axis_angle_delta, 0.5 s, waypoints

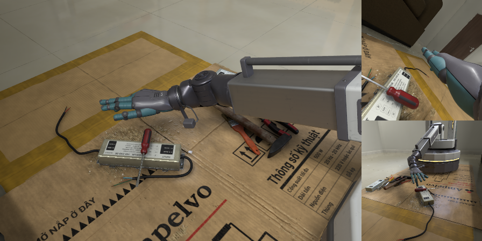R 808 114 111, 37 29 -88, 69 55 47, 26, tips 56 104 74, 27 140 92, 4 150 97, -13 109 118, -33 100 99. Camera 325 434 655, 51 -53 -68, -72 -69 0

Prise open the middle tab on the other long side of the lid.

position: -0.5 0.2 -2.3; gripper: 2.6; thumb: 0.0 0.0 0.0; index: 0.0 -0.1 0.1; middle: 0.0 0.0 0.0; ring: 0.0 0.0 0.0; little: 0.1 -0.3 0.2
